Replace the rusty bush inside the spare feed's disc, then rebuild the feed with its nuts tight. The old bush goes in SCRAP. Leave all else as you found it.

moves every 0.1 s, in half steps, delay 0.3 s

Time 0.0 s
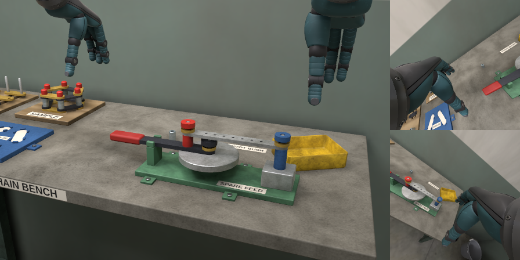C522 R540535380500600500534499594096t515488623i521606624m504606625r487607622e504419306 L446544447501600500467500406096t515512623i521394624m504394625r487393622e350507450

hold
R501500502
R500502506501498498500
R501504516503496497500
R502508527505494494500
R501512537504494493500
R499514544505492490500e541540490
R495516552505490488500e548552486
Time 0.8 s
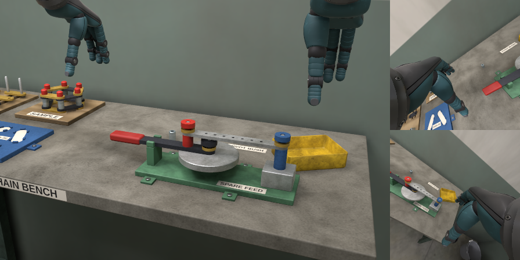C522 R541535381502600501533498594096t515488623i521606624m504606625r487607622e505420305 L446544447501600500467500406096t515512623i521394624m504394625r487393622e350507450

R492518557503488489500e554564484
R484520559501486489500e555572490
R476520559498484492500e556580491
R468518560496482493500e555588496
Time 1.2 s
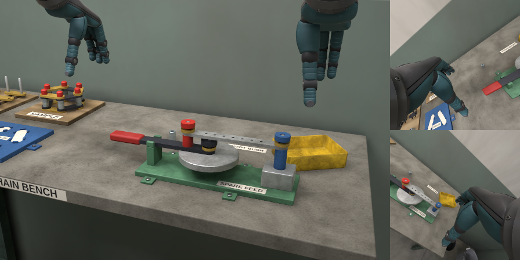C522 R541538390508600505527493596096t515488623i521606624m504606625r487607622e513428304 L446544447501600500467500406096t515512623i521394624m504394625r487393622e350507450

R457518557493478496500e552594501
R447514554491474498500e548598506
R438510550490468501500e543598512
R432504544491464505500e536598516
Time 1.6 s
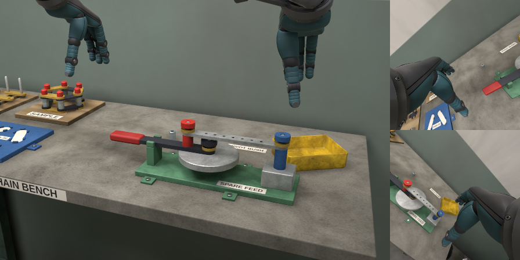C522 R537542402513599504517493598096t515488623i521606624m504606625r487607622e524443302 L446544447501600500467500406096t515512623i521394624m504394625r487393622e350507450

R426498539492460507500e530594522
R424494531492458509500e523590529
R425488527495458510500
R429484521497460509500
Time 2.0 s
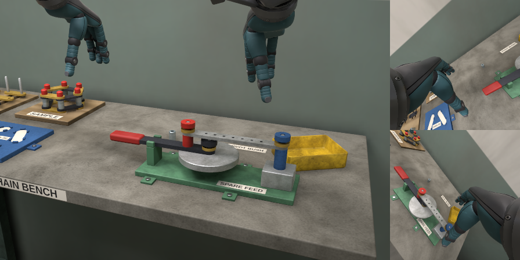C522 R525544412512599500496500600096t515488623i521606624m504606625r487607622e533463305 L446544447501600500467500406096t515512623i521394624m504394625r487393622e350507450

R438482517498462509500
R447482512500466508500
R458484506502472508500
R470486505502480506500
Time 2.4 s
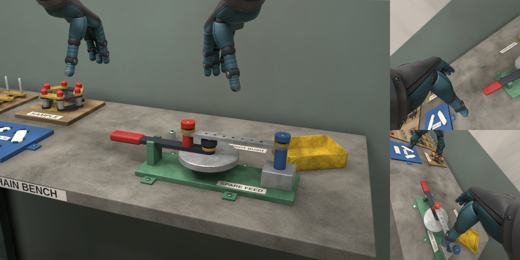C522 R509542418506600499468503595096t515488623i521606624m504606625r487607622e537480310 L446544447501600500467500406096t515512623i521394624m504394625r487393622e350507450

R482492503501488504500
hold
hold
hold
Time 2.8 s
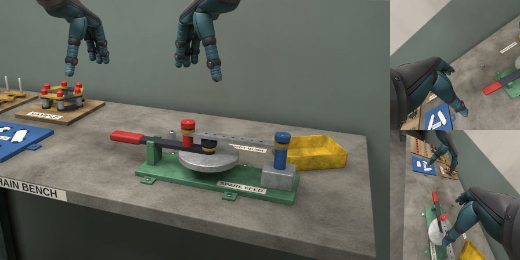C522 R500539419501600500449501586096t515488623i521606624m504606625r487607622e538488314 L446544447501600500467500406096t515512623i521394624m504394625r487393622e350507450

B500497500
R500500500 B500488500
B500474500
B500459500
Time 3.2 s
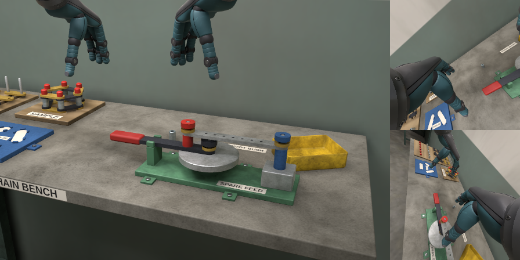C522 R499538420500600500447500585096t515488623i521606624m504606625r487607622e538489314 L446544447501600500467500406096t515512623i521394624m504394625r487393622e350507450

B500447500
B500439500
B500435500
B500433500
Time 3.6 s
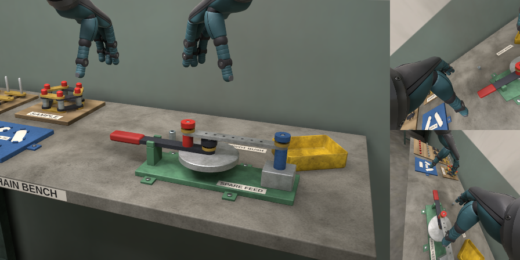C522 R507538417500600500447500585096t515488623i521606624m504606625r487607622e546489311 L454544444501600500467500406096t515512623i521394624m504394625r487393622e358507447

B500435500
B500441500
B500450500
B500462500
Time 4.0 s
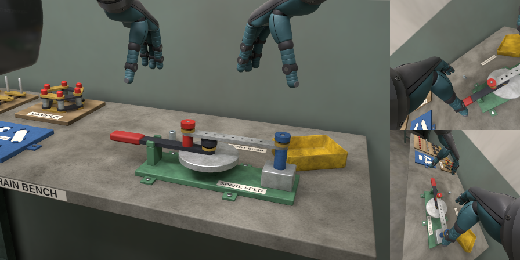C522 R531538408500600500447500585096t515488623i521606624m504606625r487607622e570489302 L479544436501600500467500406096t515512623i521394624m504394625r487393622e382507439

B500475500
hold
hold
hold
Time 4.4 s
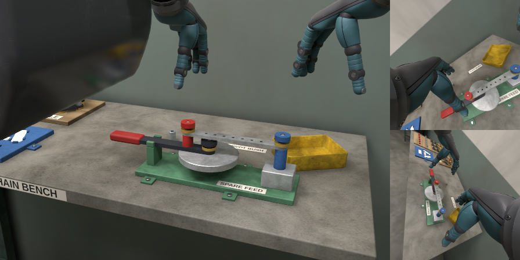C522 R552538401500600500447500585096t515488623i521606624m504606625r487607622e590489295 L499544428501600500467500406096t515512623i521394624m504394625r487393622e402507431

hold
hold
hold
hold
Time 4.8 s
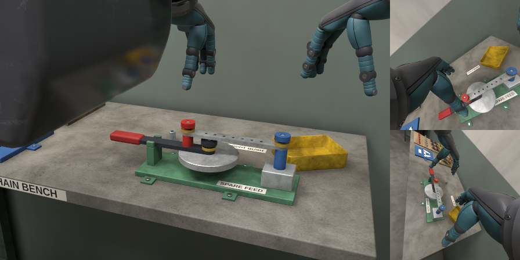C522 R554538400500600500447500585096t515488623i521606624m504606625r487607622e593489294 L501544428500600500467500406096t515512623i521394624m504394625r487393622e405507431

R488516510t500505501i500495501m500494500r500494500 L496518501500498500500t500495501i500505501m500506500r500506500
R477534520t500512501i500488501m500488500r500488500 L492536500500494500500t500489501i500512501m500512500r500512500
R461554531t500513501i500486501m500488500r500488500 L484560503501490502500t500488501i500514501m500512500r500512500
R453566537t500513500i500489500m500488500r500488500 L482566503501488502500t500487500i500511500m500512500r500512500
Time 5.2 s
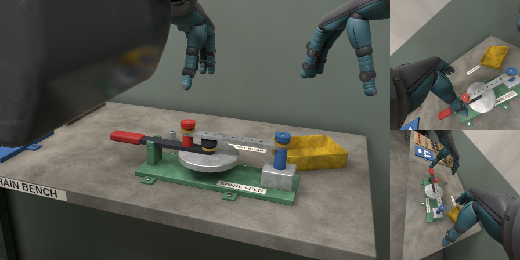C522 R554538400500600500447500585096t515488623i521606624m504606625r487607622e593489294 L501544428501600500467500406096t515512623i521394624m504394625r487393622e405507431

R448574543t500512500i500489500m500488500r500488500 L486562502500488500500t500488500i500511500m500512500r500512500
R448572543t500512500i500489500m500488500r500488500 L490544501500492500500t500488500i500511500m500512500r500512500
R458558536t500512500i500489500m500488500r500488500 L494524502t500488500i500511500m500512500r500512500e498504499
R471540523t500504500i500498500m500499500r500495500 Lt500496500i500502500m500501500r500506500
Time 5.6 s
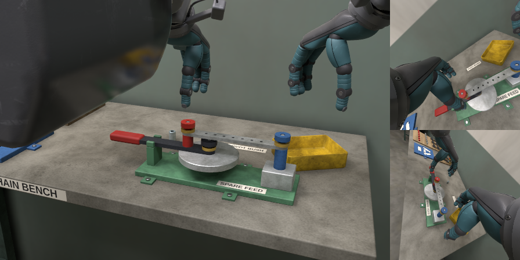C522 R547548405500600500447500585074t515502624i521591626m504592625r488593622e591503301 L499555428500600500472500404075t515498624i521409626m504408625r488407622e403512429

R487520512t501521497i500489499m500494499r500495500 Lt501479497i500511499m500506499r500505500
Rt500502500i500496500m500495500r500496500 Lt500497500i500504500m500505500r500503500
Rt499500500i500497500m500495500r500497500 Lt500499500i500503500m500505500r500503500
Rt499494501m500498500
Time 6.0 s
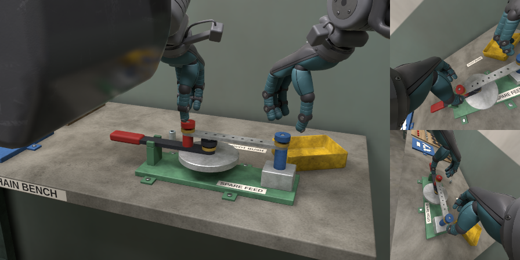C522 R539560412500600500447500585048t515516624i521579626m504579625r488578622e587516310 L497561428500600500476500403049t515485624i521421626m504421625r488422622e402514428

Rt500498500
hold
hold
R501514502 L498512501
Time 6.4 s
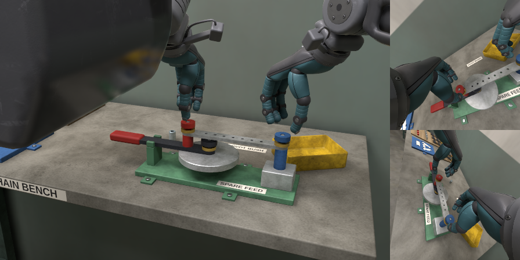C522 R538561413500600500447500585040t515519624i521574626m504575625r488575622e587517311 L497560428500600500476500403040t515480624i521426625m504425625r488425622e402514428

R501526504 L494524502
R501534502 L492534502
R497532503 L497534503
R491522513 L503524516
R487510525 L508510527
R494502529 L514502525
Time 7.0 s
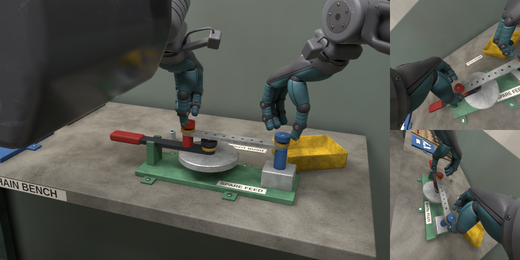C522 R538565413500600500447500585040t515519624i521574626m504575625r488575622e586519311 L496564429500600500476500403040t515480624i521426625m504425625r488425622e401515428

R504500526t500502500 L520500517
R504498526t500506500 L522498516t500494500
R497498530t500509500 L518496524t500493500
R486498529t499511499 L510496533t501490500e506488505
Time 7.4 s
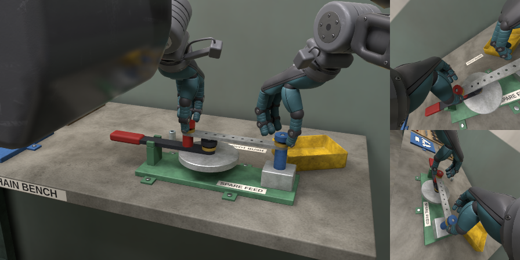C522 R537568416500600500447501585044t515515624i521574626m504575625r488575622e584522314 L497568432500600500476500403044t515484624i521426625m504425625r488425622e402516427

R476496526t501514499 L500496535t500487499
R469498516t504515499 L487498533t498486499
R468498504t507513499 L477500521t495489498
R471502488t508508499 L471502509500500500500t493495499
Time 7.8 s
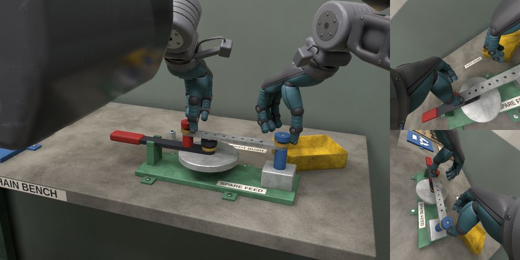C522 R538568421501600499447501585048t511511625i521574626m504575625r488575622e583524318 L502568434500600499475499403048t517489625i521426625m504425625r488425622e404516427

R479502479t507502500 L474502495t496500499
R495500476500500500500t502496501 L479502485t497503500
R503500474t500492502 L483500480t499505501
R513500475t498492501 L492502473t500507501
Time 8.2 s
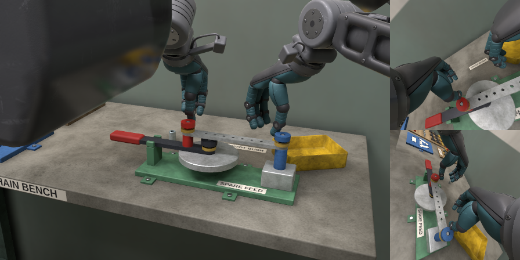C522 R532568423500600500447500585032t515527623i521574626m504575625r488575622e581526321 L498567440500600500476500403032t515472623i521426625m504425625r488425622e401514428

R523502479t497490501 L501502470t501509502
R529502487t495488501 L513502473t503509501
R535500498t493487501 L523498479t505508501
R530500510t491490501 L528498487t507507501
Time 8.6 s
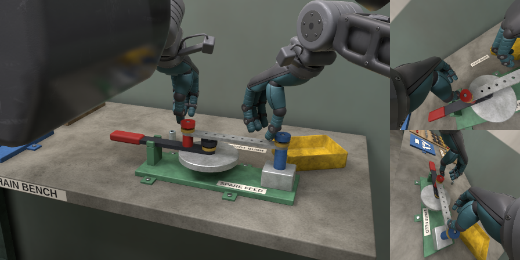C522 R531568419500600500447500585032t519528624i521574626m504575625r488575622e582524317 L495567437500600500476500403033t511474623i521426625m504425625r488425622e398515428

R527498519t489494500 L531498499t508503501
R513496529t490500499 L527498515t508499501e523492501
R501498531t493504499 L520498523t506495500
R487498527t497506500 L511496530t504492500
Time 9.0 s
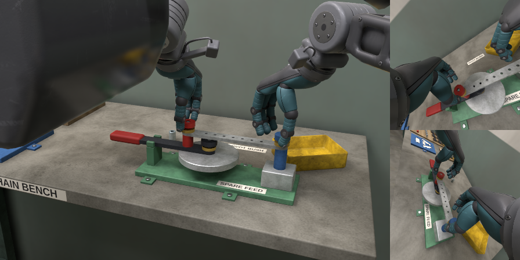C522 R536568417500600499447501585046t520513625i521574626m504575625r488575622e584522314 L497568432500600500476500403045t511485624i521426625m504425625r488425622e401516427

R481500520t501508500 L501498531t501489499
R474498512t504508500 L490498530t498488499
R471500502t507508500 L480498525t495489499
R472500492t509508500 L472500513t492492499
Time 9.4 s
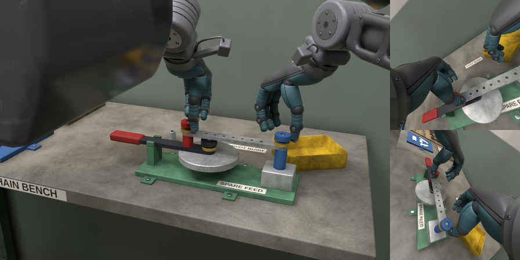C522 R537568422500600500447500585047t508512624i521574626m504575625r488575622e582524319 L501568435500600500476500403049t520490625i521426625m504425625r488425622e404515427

R475502480t511506500 L471502500t490497499
R487504471t511500501 L474504485t491501500
R500504466t508496501 L480504477t493505501
R512504471t505493502 L491502471t497507501
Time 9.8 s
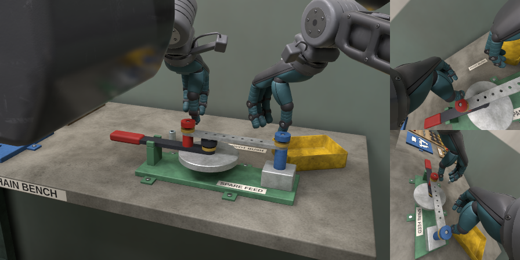C522 R533567423500600500447500585037t507522623i521574626m504575625r488575622e581526321 L499567440500600500476500403034t521475624i521426625m504425625r488425622e401515428

R522504477t502491502 L501502470t500509501
R529502487t498490501 L513500473t502509501
R532502496t495490501 L521498481t504508501
R528500508t493492500 L528498489t506506501e527496500
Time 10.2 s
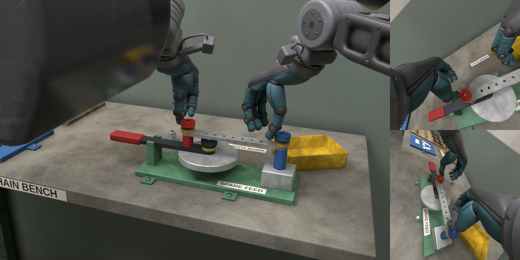C522 R531567418500600500447500585032t520527623i521574626m504575625r488575622e582524317 L495567437500600500476500403034t511474623i521426625m504425625r488425622e398515428

R524500518t491495500 L529498500t508502501
R513496528t489499500 L527498515t508499501
R501496531t490504500 L522496525t507496501
R490498530t492509499 L512496532t505493500
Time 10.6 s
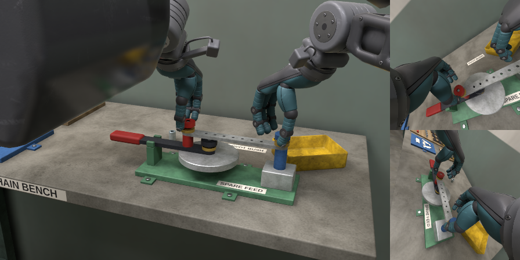C522 R536568417500600499447500585044t523516625i521574626m504575625r488575622e584522314 L497567432500600500476500403045t509485624i521426625m504425625r488425622e401516427

R480498525t496512499 L502496533t503489500
R473498514t501513499 L490498530t500488499
R472498504t505512500 L480498525t496488499
R472500492t509510500 L473500514t493491499
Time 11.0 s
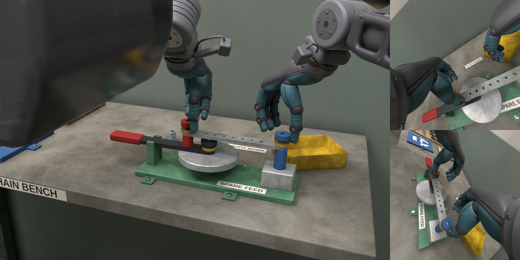C522 R537568421500600499447501585050t510509625i521574626m504575625r488575622e582524318 L501567435500600499476499403050t519490625i521426625m504425625r488425622e404515427

R475502480t510506500 L469502501t491496499
R487504471t510501501 L473504487t490501500
R501504468t507496501 L480504477t492506500
R515502473t504494501 L492502473t494509501
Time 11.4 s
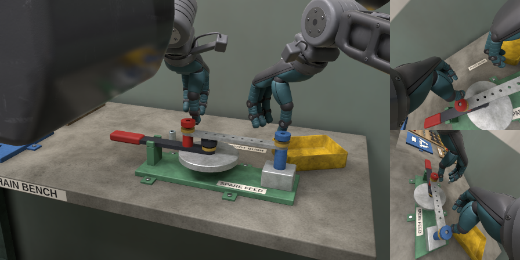C522 R533567423500600500447500585035t507524623i521574626m504575625r488575622e581526321 L499567439500600500476500403034t522474624i521426625m504425625r488425622e401515428

R523502479t501491501 L501502470t497511501
R529502487t498489502 L512502471t501512502e515500500
R532502496t495488502 L520500477t503511502e523500499
R530500508t492489501 L528498489t506508501e527498500
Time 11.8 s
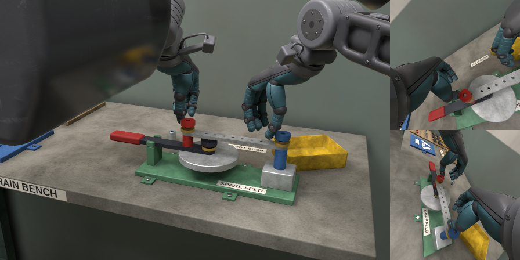C522 R531567419500600500447500585030t520529623i521574626m504575625r488575622e582524317 L495567437500600500476500403031t511472623i521426625m504425625r488425622e398515428

R525498520t489492500 L530498501t507504501
R515496529t488497500 L527496513t508500500
R502496533t489503499 L520496523t506496500
R488498529t493507499 L509498531t505493500
